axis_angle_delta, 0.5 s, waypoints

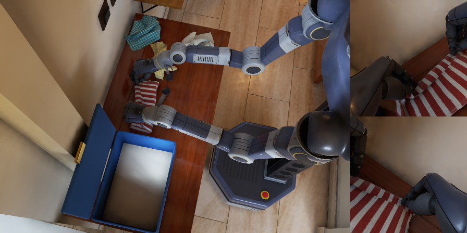R 683 -52 38, 27 26 -93, 93 19 33, 0, tips 13 49 122, 21 47 125, 3 54 128, -13 47 122, -28 49 109. L 656 91 47, 19 -16 -97, -98 7 -21, 0, tips 15 -43 124, 22 -52 126, 4 -52 125, -12 -47 122, -28 -49 110. Base. Camera 402 538 1233, 7 -37 -93, -97 -23 2

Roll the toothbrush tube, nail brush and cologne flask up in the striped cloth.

right position: -0.1 0.1 0.1; thumb: 0.4 1.0 -0.3; index: -0.1 -0.7 -0.3; middle: 0.2 -1.0 -0.5; ring: 0.0 0.1 0.0; little: 0.0 0.1 0.0
left position: 0.0 0.0 0.0; rotation: 0.23 0.97 0.04 0.2; thumb: 0.2 -1.5 -0.6; index: -0.2 1.0 -0.4; middle: 0.0 0.5 -0.2; ring: 0.0 -0.1 0.0
base: 0.0 0.0 0.0
